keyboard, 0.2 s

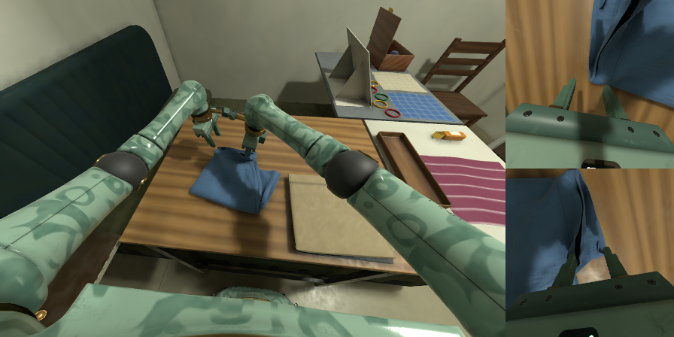R -13 477 464, -15 96 21, 25 -17 95, 50. L -153 473 515, 14 98 14, -27 18 -95, 49. Base. Camera 1325, 0 79 61, 100 0 0

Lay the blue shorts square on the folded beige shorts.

R> d2 r25 s3 i1 z5 L> a3 r25 s3 i1 l1 z5
